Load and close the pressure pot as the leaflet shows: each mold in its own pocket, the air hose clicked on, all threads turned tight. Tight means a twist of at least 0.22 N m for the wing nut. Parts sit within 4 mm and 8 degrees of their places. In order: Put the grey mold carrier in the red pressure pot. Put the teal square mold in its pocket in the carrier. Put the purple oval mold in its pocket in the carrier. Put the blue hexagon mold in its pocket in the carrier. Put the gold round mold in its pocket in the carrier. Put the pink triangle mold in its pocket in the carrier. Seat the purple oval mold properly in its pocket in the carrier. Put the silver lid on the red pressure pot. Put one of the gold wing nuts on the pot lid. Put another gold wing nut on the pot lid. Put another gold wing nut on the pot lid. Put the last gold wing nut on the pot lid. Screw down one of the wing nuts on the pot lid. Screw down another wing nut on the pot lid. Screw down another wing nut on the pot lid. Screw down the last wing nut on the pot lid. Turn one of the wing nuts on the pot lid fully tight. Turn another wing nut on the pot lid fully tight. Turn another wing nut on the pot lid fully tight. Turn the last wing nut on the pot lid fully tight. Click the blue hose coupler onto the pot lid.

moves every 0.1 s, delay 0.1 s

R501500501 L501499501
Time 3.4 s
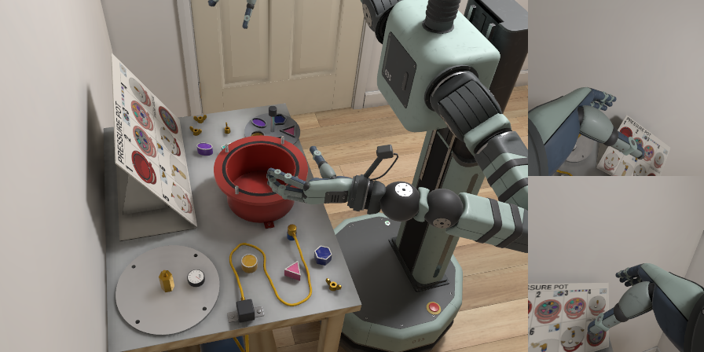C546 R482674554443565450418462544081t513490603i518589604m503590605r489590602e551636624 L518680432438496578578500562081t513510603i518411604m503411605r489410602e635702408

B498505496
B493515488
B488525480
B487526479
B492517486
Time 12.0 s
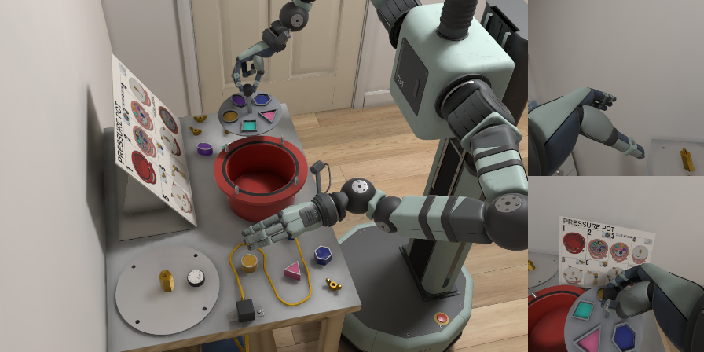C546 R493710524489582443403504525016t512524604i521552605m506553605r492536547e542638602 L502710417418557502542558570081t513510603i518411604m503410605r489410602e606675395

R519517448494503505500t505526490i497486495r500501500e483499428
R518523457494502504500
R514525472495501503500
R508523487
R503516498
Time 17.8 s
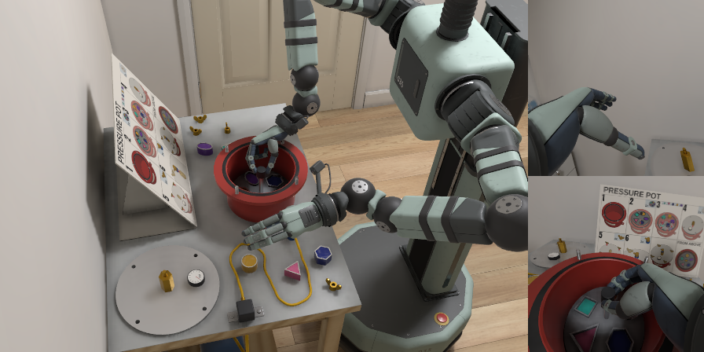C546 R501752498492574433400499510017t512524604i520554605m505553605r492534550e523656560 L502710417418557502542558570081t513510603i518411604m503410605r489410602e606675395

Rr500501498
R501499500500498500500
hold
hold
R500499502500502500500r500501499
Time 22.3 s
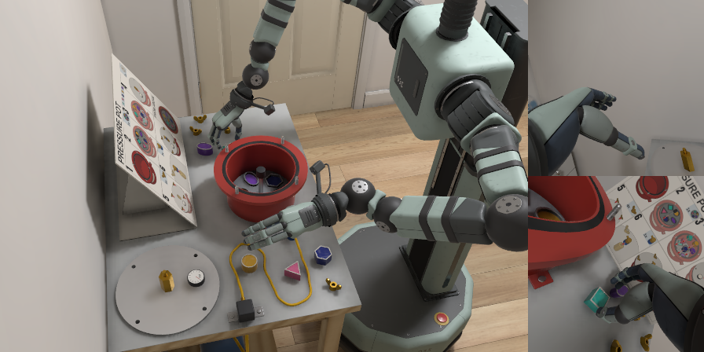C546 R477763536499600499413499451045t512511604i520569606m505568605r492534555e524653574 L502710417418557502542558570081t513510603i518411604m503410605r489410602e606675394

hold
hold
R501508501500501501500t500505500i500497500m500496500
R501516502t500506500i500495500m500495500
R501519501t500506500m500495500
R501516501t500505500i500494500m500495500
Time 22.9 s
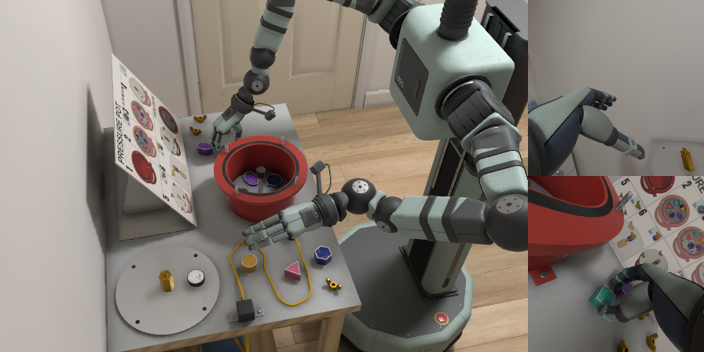C546 R477768536498600500412498452038t512515605i520565606m505565605r492534555e522657573 L502710417418557502542558570081t513510603i518411604m503410605r489410602e606675394

R501509501500500500500t500504500i500493500m500495500
Rt500504500i500493500m500495500
Rt500504500i500493500m500494500
Rt500501499i500497499m500499499
Rt501506499i500496499m500498499
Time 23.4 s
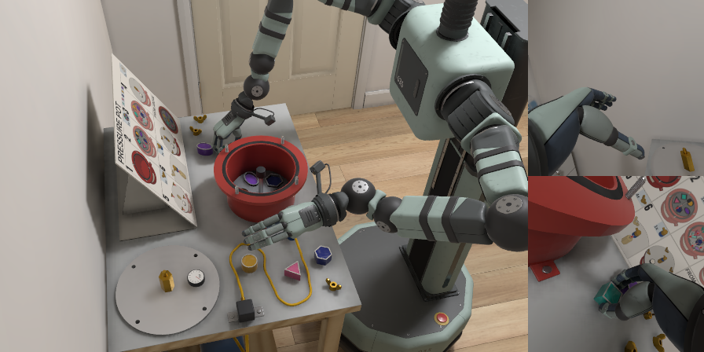C546 R477771536498600500412498452028t512517605i520558606m505558606r492534555e521661573 L502710417418557502542558570081t513510603i518411604m503410605r489410602e606675394

Rt501512497i499495498m500496498r500500497
Rt502515497i499493498m500495498e499503504
Re499506513
Rm500494498r500500498e499508520
R501500501r500500498e499512524
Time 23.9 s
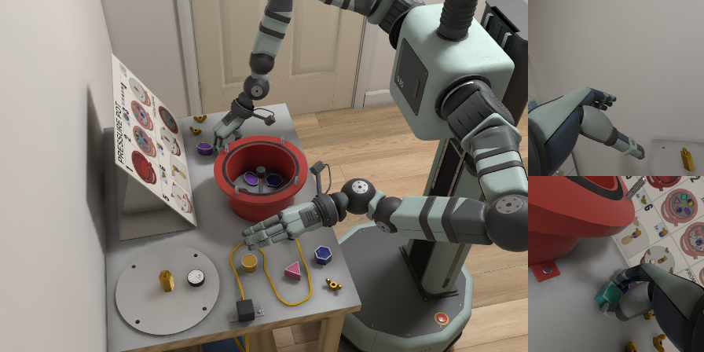C546 R477771536498600500412498452027t513519604i520558605m505558605r492534552e520661575 L502710417418557502542558570081t513510603i518411604m503410605r489410602e606675394

Rr500500498e499513524
R501490500e502503518
R501476499500501500500r500500498e506487510
R503459493500503500500
R506446486500506500500
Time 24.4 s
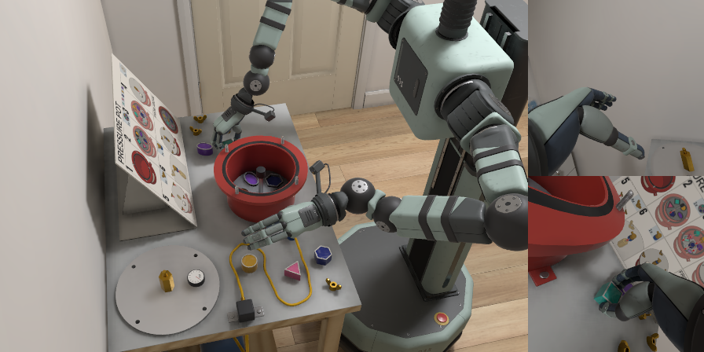C546 R477765536499600500412499453027t513519604i520558605m506558605r492534550e521663585 L502710417418557502542558570081t513510603i518411604m503410605r489410602e606675394

R509438481500509500500r500501498
R511437478500511500500
R513444470500513500500
R516452461500515500500
R520467452500517499500t501514497r500501499
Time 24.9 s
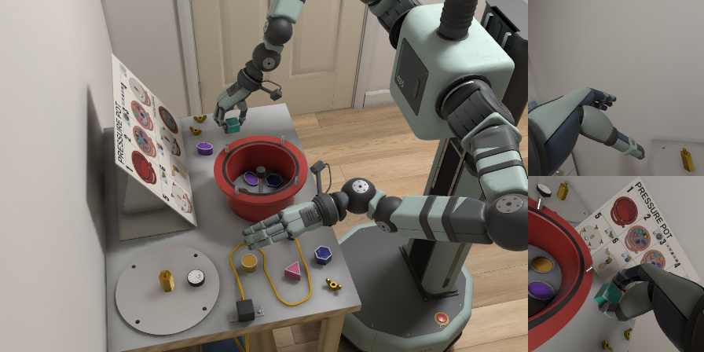C546 R483735523498600499405498470026t513519604i520558605m506558605r492535547e531641578 L502710417418557502542558570081t513510603i518411604m503410605r489410602e606675394

R523482444500518499500e512493436
R525495440500517500500e511506431
R526504440500516500500e513515430
R523516447500514500500e508526438
R519527457500511501500e504533447
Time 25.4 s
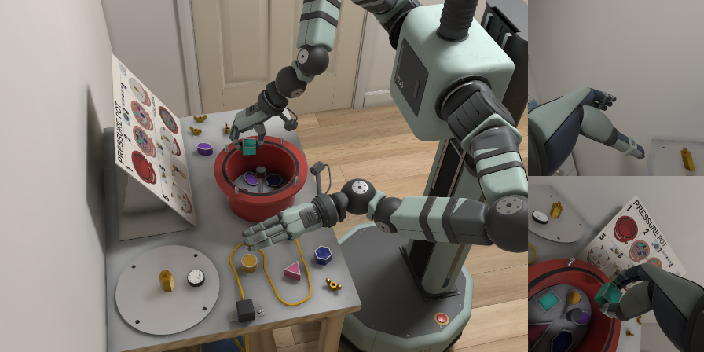C546 R495730493499600500400499500026t513519604i520558605m506558605r492536546e539638546 L502710417418557502542558570081t513510603i518411604m503410605r489410602e606675395

R512537474499507501500e494539465
R506543489e483543484
R501539500e479541496
R501531502e484534499
R501518502e491521499
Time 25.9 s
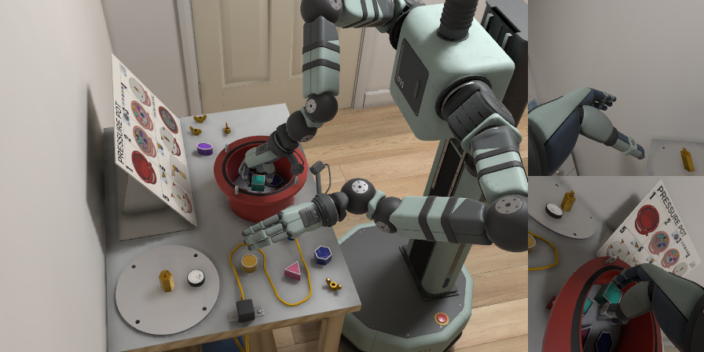C546 R499749484498600499400498508026t513519604i520558605m506558605r492536546e535657530 L502710417418557502542558570081t513510603i518411604m503410605r489410602e606675395

Re497509499
R501500501500500500500
hold
hold
R501506501500501499500
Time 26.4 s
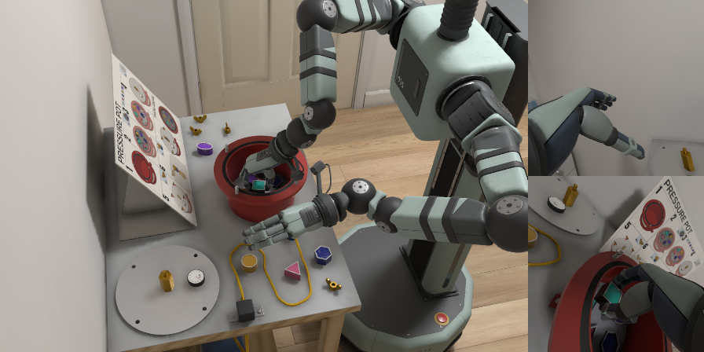C546 R500753484498600500400498508026t513519604i520558605m506558605r492536546e533663530 L502710417418557502542558570081t513510603i518411604m503410605r489410602e606675395

R502515500499502497500
R503523500499502496500
R502525500e496523495
R502521501500501499500e495523498
R501514501e496519499
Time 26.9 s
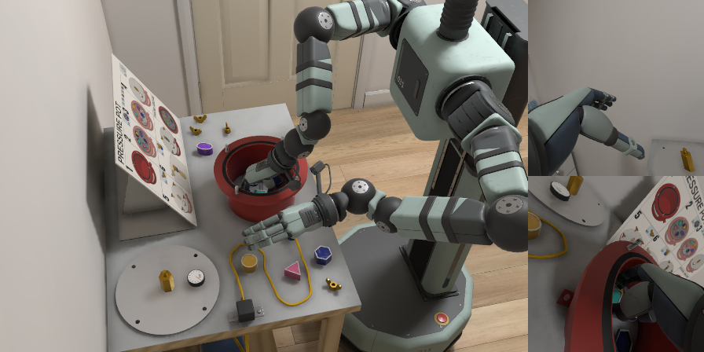C546 R500762483503600499401503511026t513519604i520558605m506558605r492536546e532669529 L502710417418557502542558570081t513510603i518411604m503410605r489410602e606675395

R501510501e498513499
R501509501
R501505501
hold
R501503501
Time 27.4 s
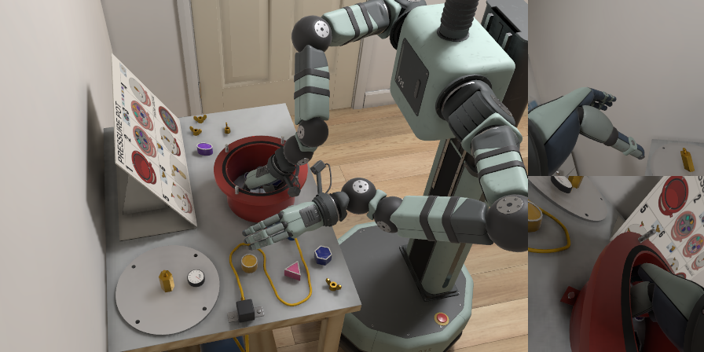C546 R500766483503600499401503512026t512519604i520558605m506558605r492536546e531675529 L502710417418557502542558570081t513510603i518411604m503410605r489410602e606675395

Rm499495499
hold
R501499501
R501496501
R501492501
R501490501
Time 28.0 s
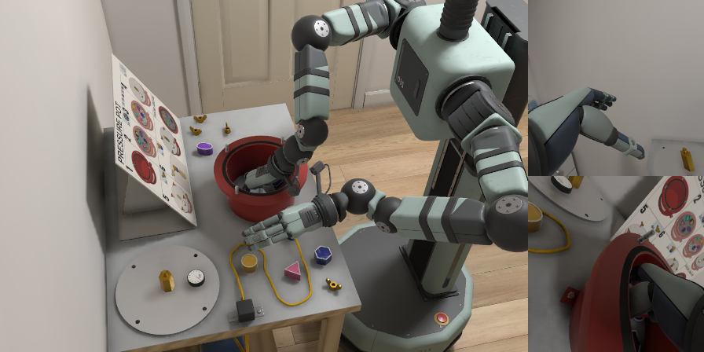C546 R500766483503600499401503511026t512519604i520558605m505558605r492536546e531674529 L502710417418557502542558570081t513510603i518411604m503410605r489410602e606675395

R501491502
hold
hold
R501500501
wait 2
R500504501
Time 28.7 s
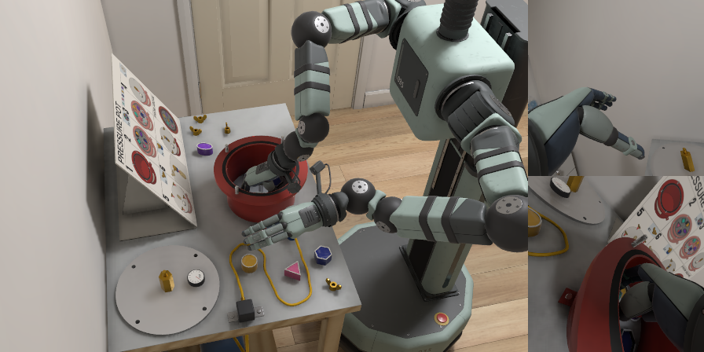C546 R500763483503600499401503511026t512519604i520558605m505558605r492536546e531672529 L502710417418557502542558570081t513510603i518411604m503410605r489410602e606675395

R500508501500501501500
R500510501
R500508501
R501505501
hold
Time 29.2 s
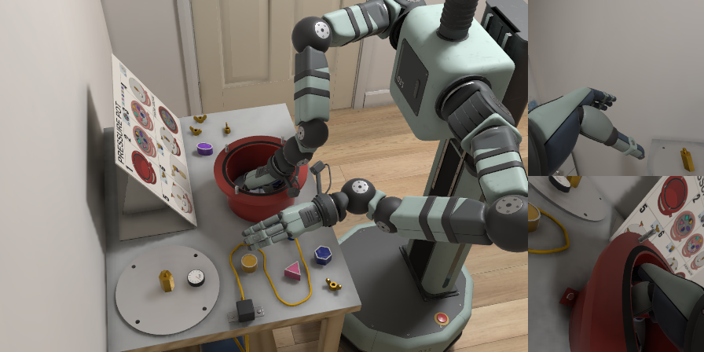C546 R500767483502600499401502512026t512519604i520558605m505558605r492536546e531675528 L502710417418557502542558570081t513510603i518411604m503410605r489410602e606675395

hold
Rt501507499i500496500m500497500
R500499501t500501500i500499500m500499500
Rt500499500i500501500m500501500
R500499501499500500500
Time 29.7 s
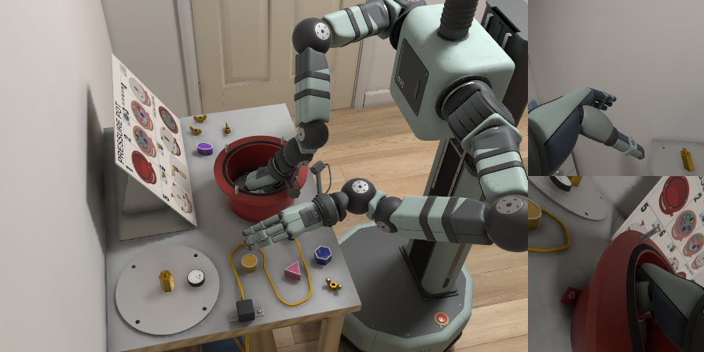C546 R500767483502600499401502512028t512518605i520558606m505558605r492536546e531675528 L502710417418557502542558570081t513510603i518411604m503410605r489410602e606675395

Rt500500499i500501500m500502500
R501499502t500499500i500502500m500502500
Rt500496500i500505500m500505500
Ri500505500r500499504
Rt501498500r500498506
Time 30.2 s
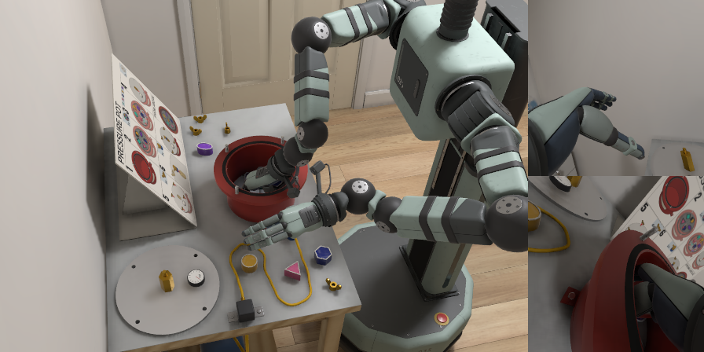C546 R500767483502600498401502512033t512516604i520561606m505561605r492536546e531675529 L502710417418557502542558570081t513510603i518411604m503410605r489410602e606675395

R501497501t501500500r500498506
R501488501t500498500i500503500m500503500r500499505
R501475501t500498500
R500459501r500500502
R500448502500499500500
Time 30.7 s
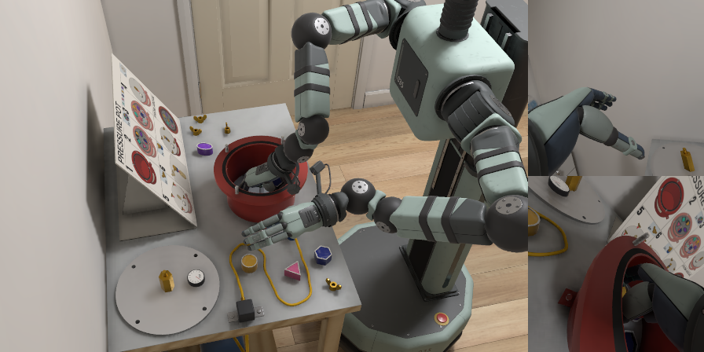C546 R500762483502600498401502512041t512512604i520566606m505566605r492534554e531672529 L502710417418557502542558570081t513510603i518411604m503410605r489410602e606675395

R495443508501495500500
R490447517502490500500e497464532
R480462530503481500500e489473547
R473478540504474501500
R470490544505471502500
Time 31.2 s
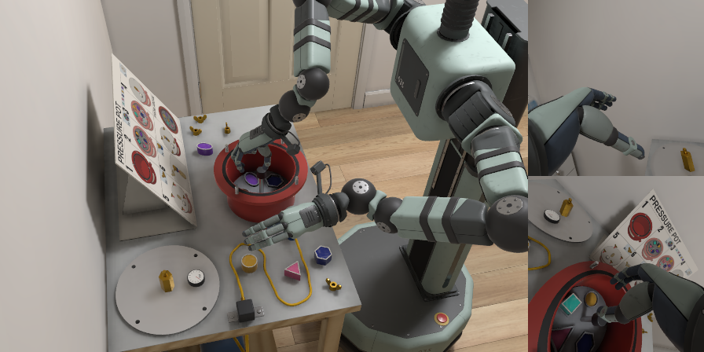C546 R495737489502600501400502497043t512512604i520567606m505567605r492534555e529653544 L502710417418557502542558570081t513510603i518411604m503410605r489410602e606675395

R473495542505470503500
R475498540504469503500
R475499539504469503500
R475502539504469503500
R476505538504469504500
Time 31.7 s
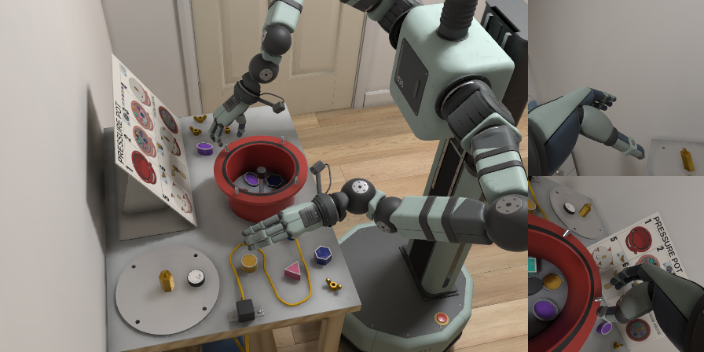C546 R480734511494599509415500447043t512512604i520567606m505567605r492534555e525650575 L502710417418557502542558570081t513510603i518411604m503410605r489410602e606675394

R477513537503469505500e499520540
R477522536503469505500e497526532
R478534535502470505500
R480541532502471505500
R485543527502475504500
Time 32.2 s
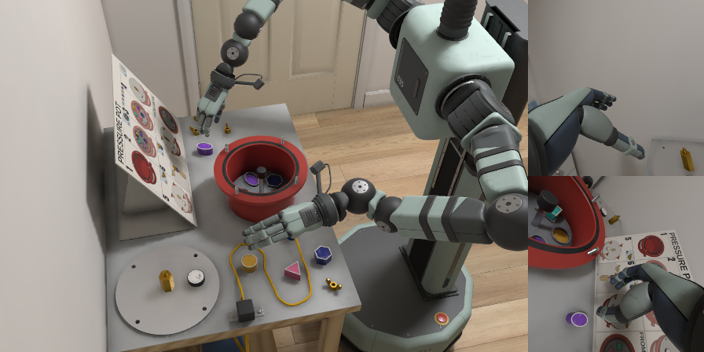C546 R466744529482598508455499410043t512512604i520567606m505567605r492534555e524660594 L502710417418557502542558570081t513510603i518411604m503410605r489410602e606675394

R489540520501481504500
R494533511500489502500
R498524504500496501500
R501512501
hold
